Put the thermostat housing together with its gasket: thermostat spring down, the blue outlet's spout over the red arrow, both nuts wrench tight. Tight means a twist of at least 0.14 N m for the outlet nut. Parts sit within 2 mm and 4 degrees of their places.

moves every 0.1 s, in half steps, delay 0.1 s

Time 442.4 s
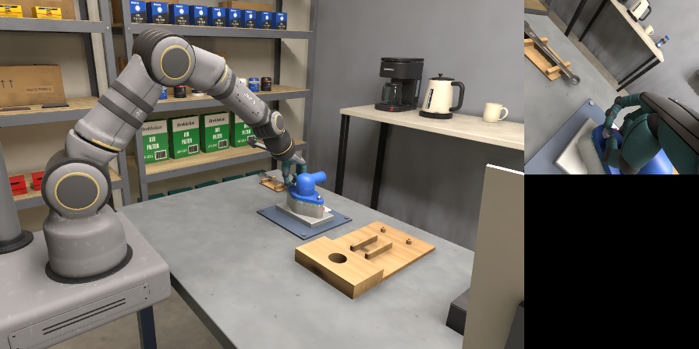C520 R523595485499600500579500561000t508529590i522547592m506537563e457509418

Ri496497498
Rt505503498
Rt504503498
Rt503499500i499500500
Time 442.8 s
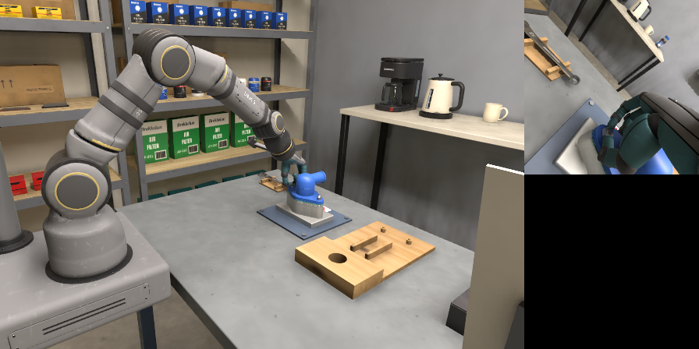C520 R523595485499600500579500561003t513527591i516549592m506537563e457509417

Rt502498500i499503500
Rt501497500i499505500
Rt499498500
R500500500t495499500i504502500
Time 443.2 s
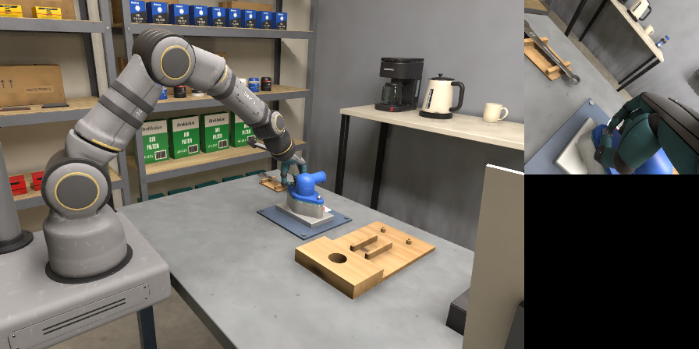C520 R523595485499600500579500561007t516525590i515552592m506537563e457509418

Rt492500500i508499500
Rt490501500i509497500
Rt493502500i506496500
Rt498504500i501495499
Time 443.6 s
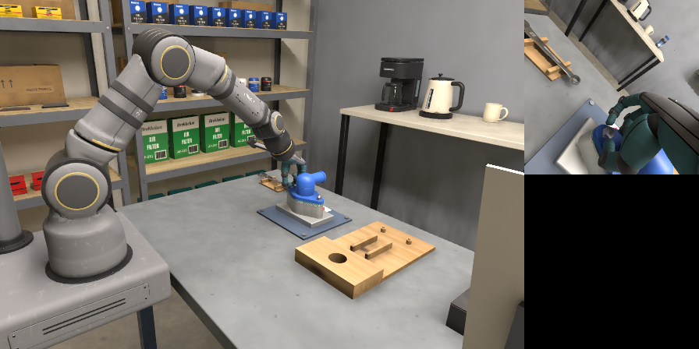C520 R523595485499600500579500561007t506525590i523551592m506537563e457509418

Rt502506499i497493498
Rt504507499i496493498
Rt504504499
Ri497497499
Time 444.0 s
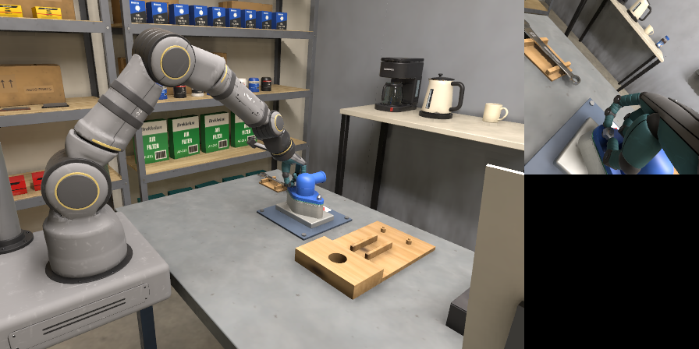C520 R523595485499600500579500561000t507530590i522546592m506537563e457509418

Rt505502499
Rt505501499i496498498
Rt505502499
Rt505502499i496497498
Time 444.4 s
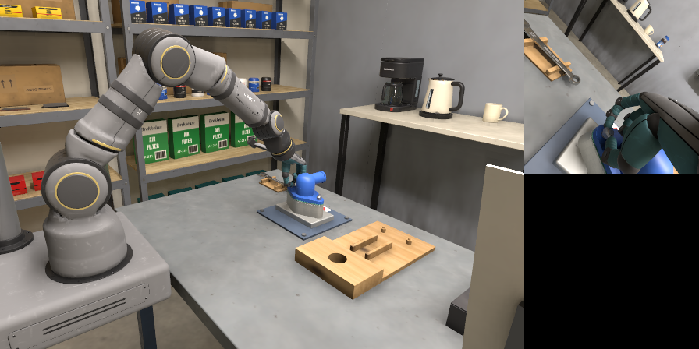C520 R523595485499600500579500561001t509528591i520547592m506537563e457509418

Rt506503498i497497498
hold
Rt504503498
Rt502498500i499501500
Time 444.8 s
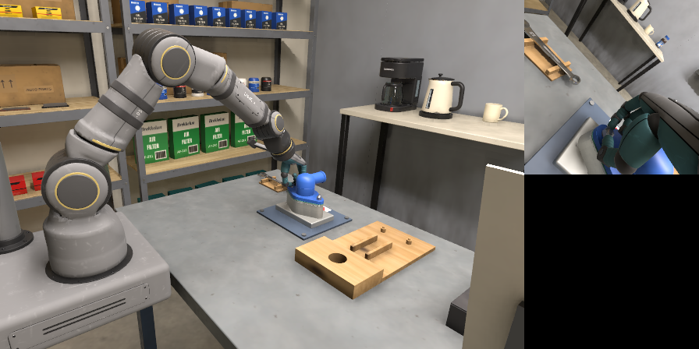C520 R523595485499600500579501561003t514527590i516549592m506537563e457509418

Rt502497500i499505500
Rt501497500
Rt497498500i502503500
Rt492499500i506500500
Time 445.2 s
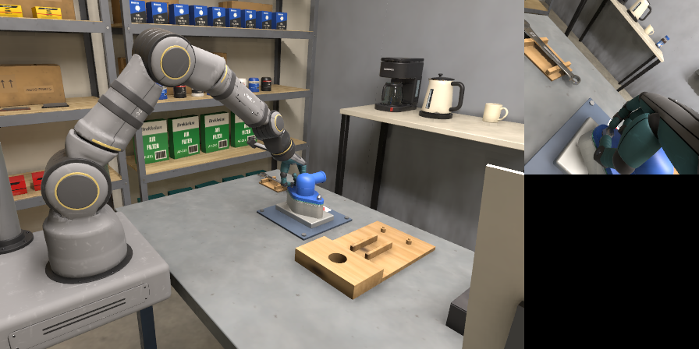C520 R523595485499600500579500561007t516525590i515552592m506537563e457509418

Rt489501500i509497499
Rt491502500
Rt496503500i503496499
Rt501505499i499494499
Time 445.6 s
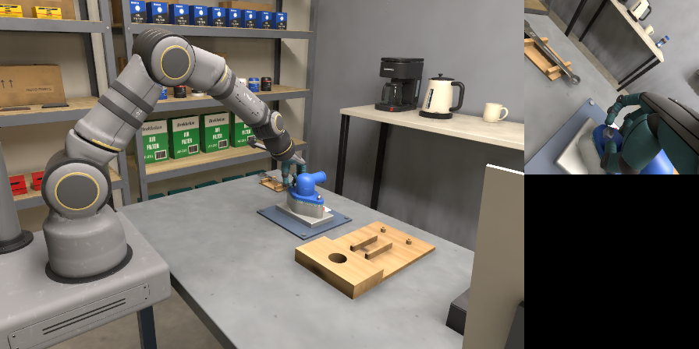C520 R523595485499600500579500561006t506525590i523551592m506537563e457509418

Rt505507499i497493499
Ri497495499
Rt504503500i497496499
Rt504502499
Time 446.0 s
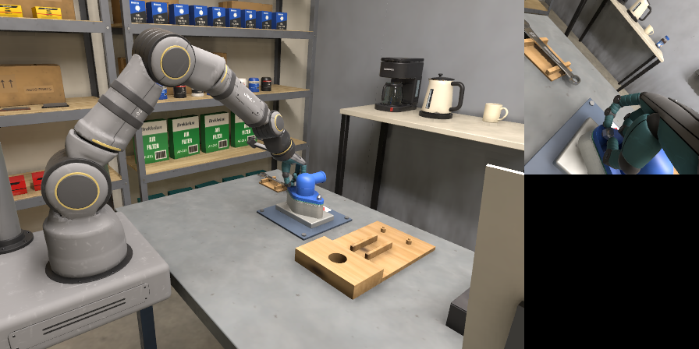C520 R523595485499600500579500561000t507530590i523547592m506537563e457509418

Rt505502499i496497498
Rt505502499i496497498
Rt506502499i496497498
Ri496497497
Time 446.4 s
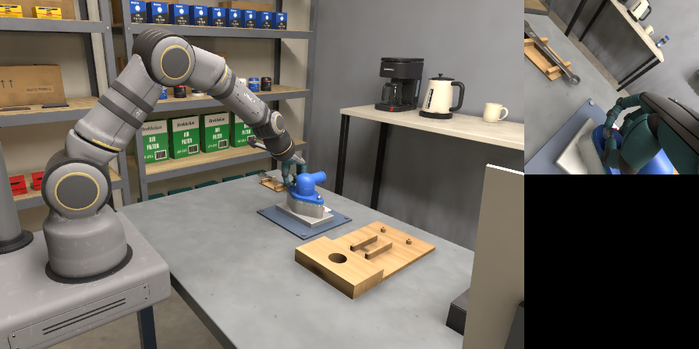C520 R523595485499600500579500561002t510528591i519548592m506537563e457509418

Rt505503498i497497498
Rt504503498
Rt502499500i499500500
Rt502498500i500503500
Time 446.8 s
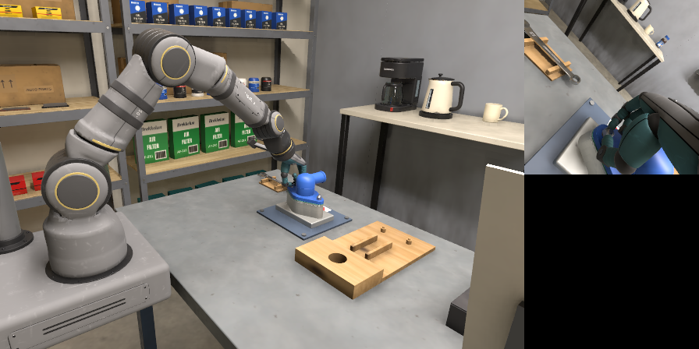C520 R523595485499600500579501561003t514527590i515549592m506537563e457509418

Rt501497500i499505500
Rt499497499i501504499
Rt495499500i505501500
Rt491500500i509498500
